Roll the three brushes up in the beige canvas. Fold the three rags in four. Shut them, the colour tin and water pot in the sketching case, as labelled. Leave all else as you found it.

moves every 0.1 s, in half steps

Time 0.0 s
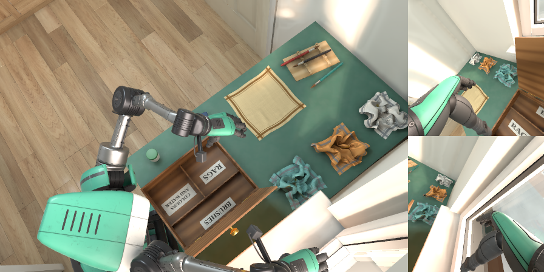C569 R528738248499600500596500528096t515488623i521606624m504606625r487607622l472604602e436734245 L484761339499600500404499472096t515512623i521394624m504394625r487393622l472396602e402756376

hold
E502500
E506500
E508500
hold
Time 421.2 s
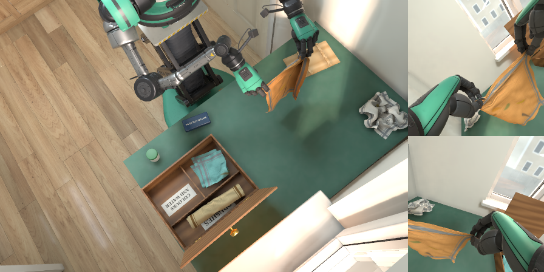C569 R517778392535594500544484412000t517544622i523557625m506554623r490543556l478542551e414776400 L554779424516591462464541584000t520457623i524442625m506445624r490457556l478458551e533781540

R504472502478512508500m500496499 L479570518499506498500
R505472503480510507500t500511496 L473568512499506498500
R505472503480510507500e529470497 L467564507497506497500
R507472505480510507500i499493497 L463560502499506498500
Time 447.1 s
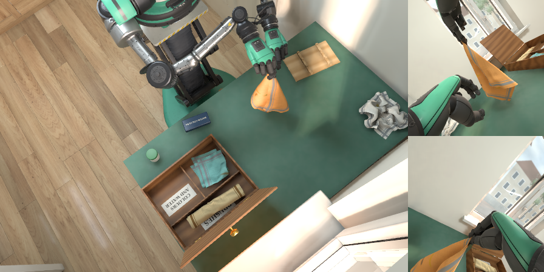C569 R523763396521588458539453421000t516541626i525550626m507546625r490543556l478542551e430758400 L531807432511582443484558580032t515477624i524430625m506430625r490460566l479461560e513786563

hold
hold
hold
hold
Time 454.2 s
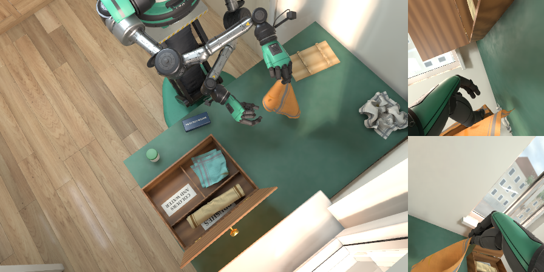C569 R535762390517588456532453418000t516541626i525550626m507546625r490543556l478542551e439749406 L512817384592539507492501600033t515477624i524430625m506429625r490460566l479461560e498796482

L517502517500532497500i500499500
L516502516500532497500
L517502514500530497500
L522500510500520497500
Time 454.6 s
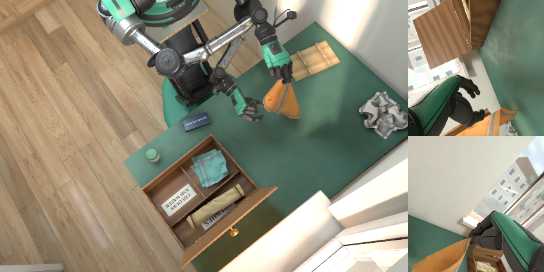C569 R535762390517588456532453418000t516541626i525550626m507546625r490543556l478542551e439749406 L515817387592538487514500599034t515478624i524429625m506429625r490460566l479461560e509797493

L529500510
L532500507
L532500507
L528500508
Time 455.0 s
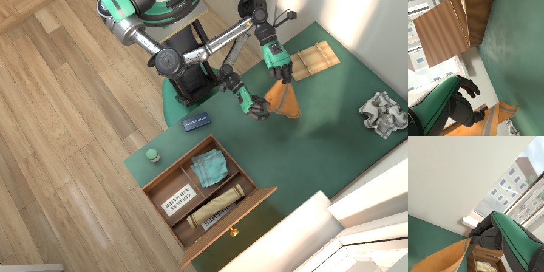C569 R535762390517588456532453418000t516541626i525550626m507546625r490543556l478542551e439749406 L521817388592537486516500599034t515478624i524429625m506429625r490460566l479461560e513796497

L524500506
L522500505
L524498504
L523498499
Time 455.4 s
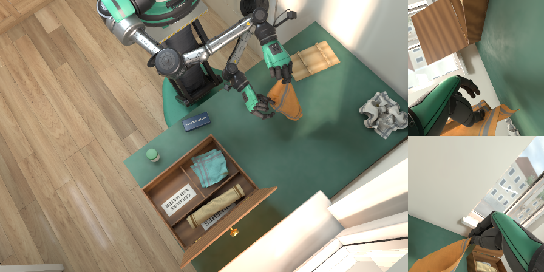C569 R535762390517588456532453418000t516541626i525550626m507546625r490543556l478542551e439749406 L526817389592537486515500599034t515478624i524429625m506429625r490460566l479461560e516796499

L518498493
L510500494
hold
hold
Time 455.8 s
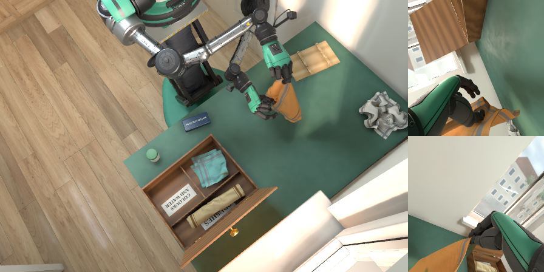C569 R535762390517588456532453418000t516541626i525550626m507546625r490543556l478542551e439749406 L528817388592537486515500599034t515478624i524429625m506429625r490460566l479461560e516795499

hold
hold
hold
hold
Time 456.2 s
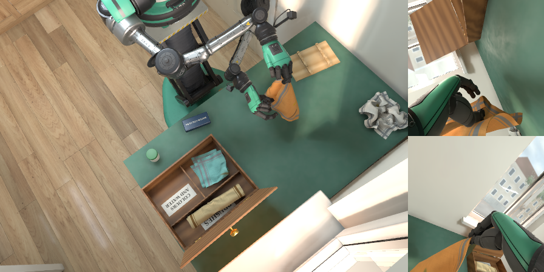C569 R535762390517588456532453418000t516541626i525550626m507546625r490543556l478542551e439749406 L528817388592537486515500599034t515478624i524429625m506429625r490460566l479461560e516795499

hold
hold
hold
hold
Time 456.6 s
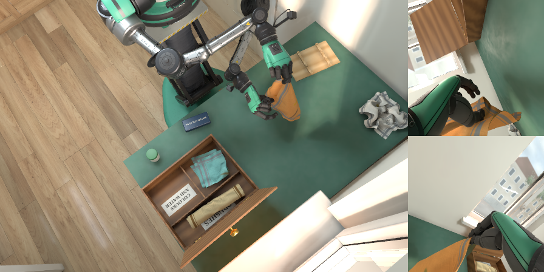C569 R535762390517588456532453418000t516541626i525550626m507546625r490543556l478542551e439749406 L528817388592537486515500599034t515478624i524429625m506429625r490460566l479461560e516795499

hold
hold
hold
hold
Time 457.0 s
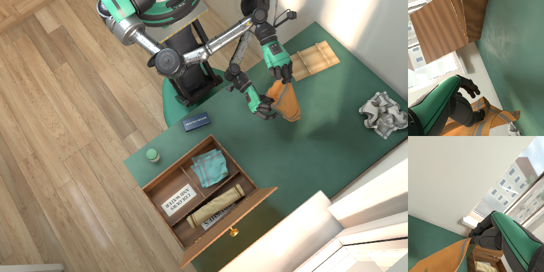C569 R535762390517588456532453418000t516541626i525550626m507546625r490543556l478542551e439749406 L528817388592537486515500599034t515478624i524429625m506429625r490460566l479461560e516795499

hold
hold
hold
hold
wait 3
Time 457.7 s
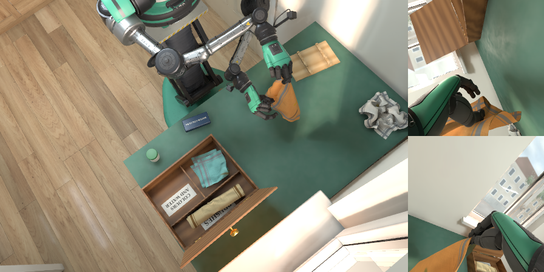C569 R535762390517588456532453418000t516541626i525550626m507546625r490543556l478542551e439749406 L528817388592537486515500599034t515478624i524429625m506429625r490460566l479461560e516795499

hold
hold
hold
hold
L501498502t500498500i500502500m500502500
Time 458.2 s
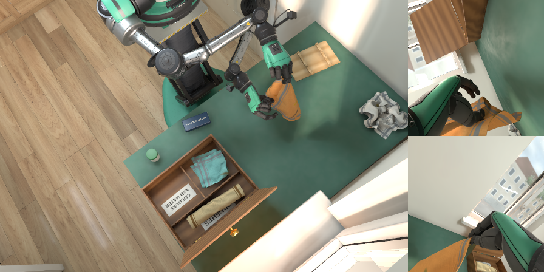C569 R535762390517588456532453418000t516541626i525550626m507546625r490543556l478542551e439749406 L528817388592537486515500599034t515478624i524429625m506429625r490460566l479461560e516795499

L503498503t500497500
L502498506t501490498i500505499m500504499r500500498l500500498
Lt500496500i500504500m500504500r500500501l500499500
Lt500495499i500503499m500503499r500500499l500500499
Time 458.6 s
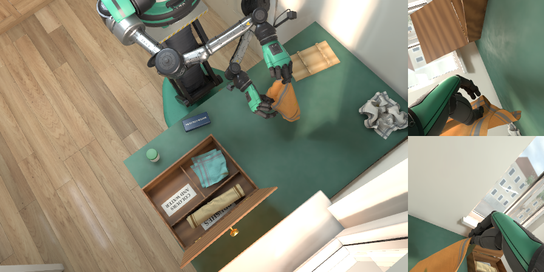C569 R535762390517588456532453418000t516541626i525550626m507546625r490543556l478542551e439749406 L528817389592537486515500599023t516471624i524433625m506433625r490460565l479461559e517795499

L501500502t499503501i500500501m500501500r500500501l500500501
Lt500502500
Lt500497500i500502500m500502500r500500499l501500500
Lt500500501i500503500m500501501r500500501l500500501
Lt500498500i500503499l501500500
Lt501491498i499506499m500504499r500500499l500500499
Lt500498500i500501500m500501500r499500500l501500500
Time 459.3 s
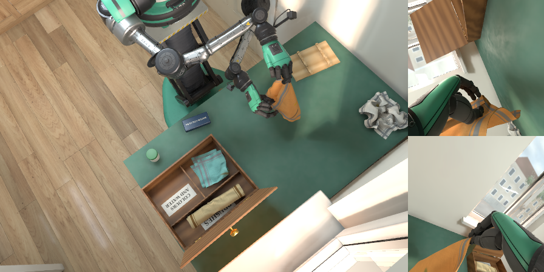C569 R535762390517588456532453418000t516541626i525550626m507546625r490543556l478542551e439749406 L529817389592537486515500599018t515469624i523437625m506435625r490460566l479461559e517795500

Lt500495499i500502500m500503499r500500499l500500499
Lt499503502i501500501m500501501r500500501l500500501
Lt499500500i500501500m500501500
Lt501492498i499505499m500504499r500500498l500500499
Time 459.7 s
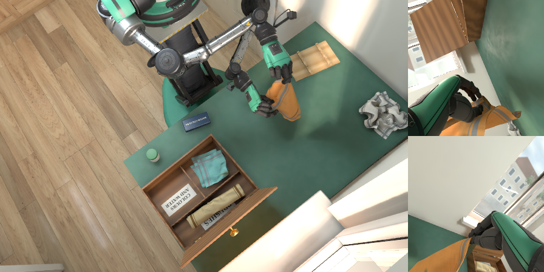C569 R535762390517588456532453418000t516541626i525550626m507546625r490543556l478542551e439749406 L529817389592537486515500599014t515468624i524438625m506438625r490460566l479461559e517795500

Lt502482494i499509497m500509497r500500497l501500497
Lt500501501i500500501m500501501r500500501l500500501
Lt499503501i500499500m500499500r500500501l500500501
Lt500499500i500502500m500501500r500499499l500500499
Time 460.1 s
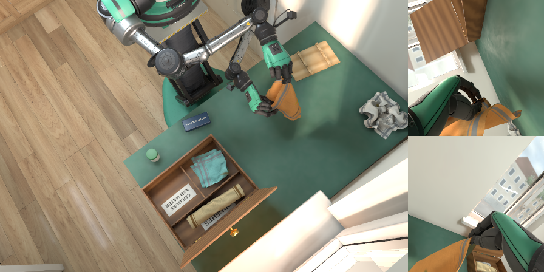C569 R535762390517588456532453418000t516541626i525550626m507546625r490543556l478542551e439749406 L529817389592537486515500599006t516462623i523441625m506441625r490460566l479461559e517795500

Lt501488496i499507498m500506498r500500497
Lt502485494i499508497m500508497r500500497
Lt501488495r500500497l501499497
Lt501488495i499507497r500500497
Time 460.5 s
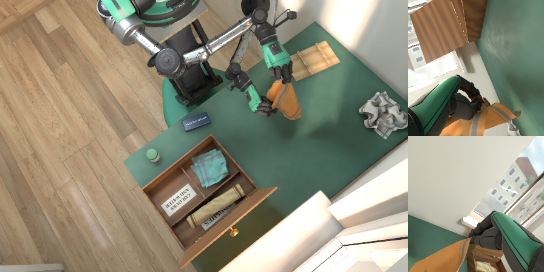C569 R535762390517588456532453418000t516541626i525550626m507546625r490543556l478542551e439749406 L529817389592537486515500599000t516457622i523444624m507445623r490460562l479461556e517795500

Li499507498m499505498
Lr500500497l500500498
Ll500500498
Li498507498r500499497
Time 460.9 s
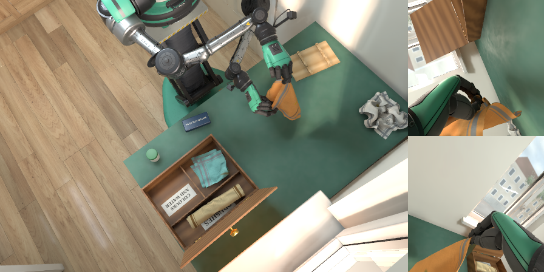C569 R535762390517588456532453418000t516541626i525550626m507546625r490543556l478542551e439749406 L529817389592537486515500599000t515457622i523445624m506445623r490460559l479460553e517795500

Lt502488496m500505498l500499498
hold
Lt502487495i499507497m500506498r499499499
Li499508497l500499499
Lt502487495i499509497m500507497r499499499
Lr500498499
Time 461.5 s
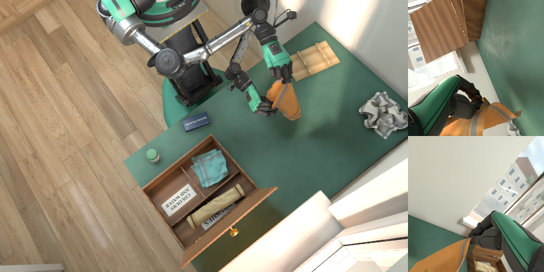C569 R535762390517588456532453418000t516541626i525550626m507546625r490543556l478542551e439749406 L529817389592537486515500599000t515456622i523446625m507445624r490458556l478458551e517795500

Lm499507497
hold
Lt502486495
Lt502486494
hold
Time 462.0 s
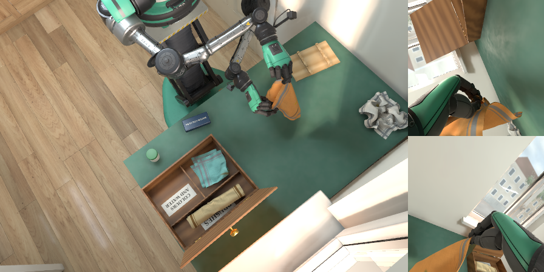C569 R535762390517588456532453418000t516541626i525550626m507546625r490543556l478542551e439749406 L529817389592537486515500599000t515456623i524446625m506445624r490457556l478458551e517795500

Li498509497m500508497
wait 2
Lt503485494
hold
L498498501
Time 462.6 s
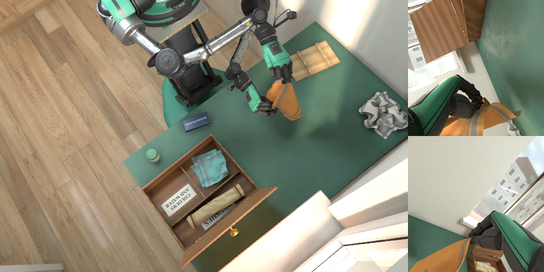C569 R535762390517588456532453418000t516541626i525550626m507546625r490543556l478542551e439749406 L529817389592537486515500599000t515457623i524447625m506446625r490457556l478458551e517795500

R497500500500496500500 L487494503501504504500i498509496m499508496
R493504501501490502500e482494481 L475488508502506509500
R490506501501486502500 L466484510502506512500
R488506502501484502500e473492473 L463482512503506513500m500508496e507496505
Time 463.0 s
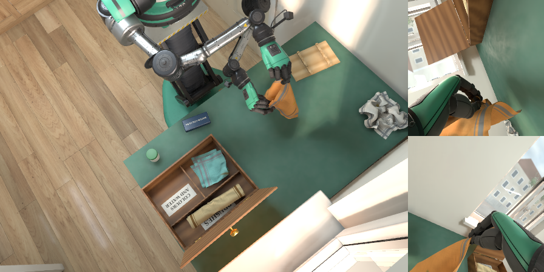C569 R534763390519589457537453419000t516541626i525550626m507546625r490543556l478542551e437748403 L524815390589542483519500598000t514457623i524447625m505446625r490457556l478458551e517795501

R487508503503482503500 L461480512504508515500
R487506503501480504500 L459476511504510515500
R486510502501478504500 L458476512504510517500
R484510500503478503500 L458474512505510519500
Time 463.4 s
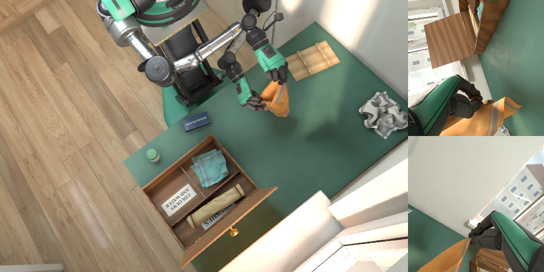C569 R532765391522589461549455425000t516541626i525550626m507546625r490543556l478542551e430749398 L516811393583552479525500597000t514457623i524447625m506446625r490457556l478458551e518795502

R482510500503478503500 L455476512505510519500
R482510500503476503500 L452478511505510519500
R480510501501474504500 L448482512505512519500
R479510500501474504500 L446484511507512520500
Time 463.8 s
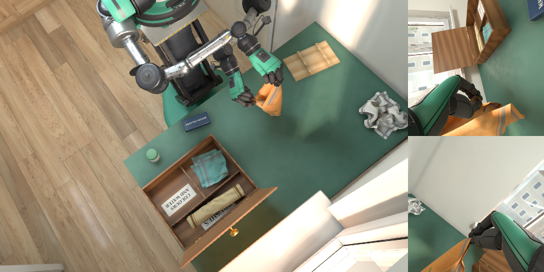C569 R528767391526590466562458434000t516541626i525550626m507546625r490543556l478542551e422751393 L506808395573563475533500594000t514457623i524447625m506446625r490457556l478458551e518795502

R477510498501474504500 L444484511505512522500
R476512496504474505500 L442482509505512522500
R476512496504472505500 L442480509506512523500
R475510498503472503500 L444480511506512523500
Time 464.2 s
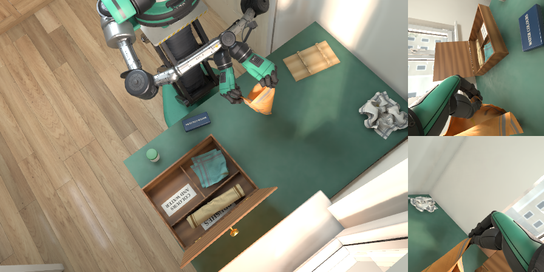C569 R524769391529592472573460444000t516541626i525550626m507546625r490543556l478542551e412753389 L495805397562573472540501592000t514457623i524447625m506446625r490457556l478458551e516796500

R473512496501472504500 L449478517506514523500
R472512495502470506500 L455480527506514523500
R472512495502470506500 L463480536506514523500
R472512495504472505500 L468480540506512523500
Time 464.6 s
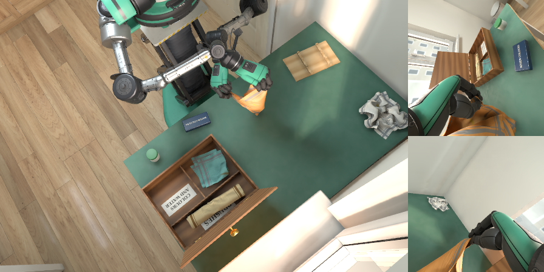C569 R519772390531593480584464460000t516541626i525549625m507546625r490543556l478542551e402754386 L484801401546584471548504587000t514457623i524448625m506446625r490457556l478458551e515797501

R472514495504472505500 L471478540506512523500
R471512493501472504500 L472478539506512523500
R470512492501472504500 L474478535507514520500
R470512492504472505500 L476476533507514520500
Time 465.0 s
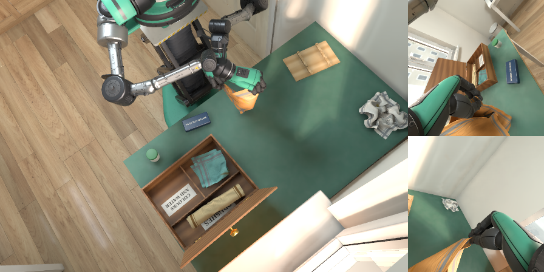C569 R512775389531594488592467479000t516541626i525549625m507546625r490543556l478542551e392753385 L477796410527592471556509582000t514457623i524448625m506446625r490457556l478458551e516797504

R471512490504472505500 L477474529505512522500
R471510490501474504500 L481474527506512523500
R471510490501474504500 L484474524507512520500
R472510492503476503500 L484472521507512520500
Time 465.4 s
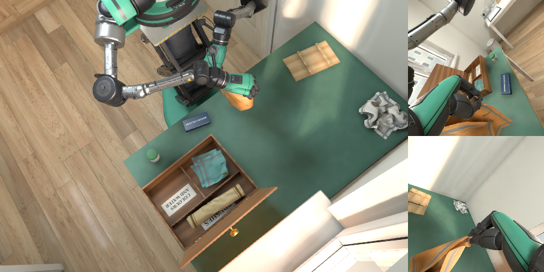C569 R506777388530595495595470497000t516541626i525549625m507546625r490543556l478542551e385752384 L472791416511596473561515577000t514457623i524448625m506446625r490457556l478458551e516797506

R472510492503476503500 L484474518505510519500
R472510492503478503500 L487474516505510519500
R472510492501478504500 L489476515504510517500
R475510492501480504500 L491476511506510516500
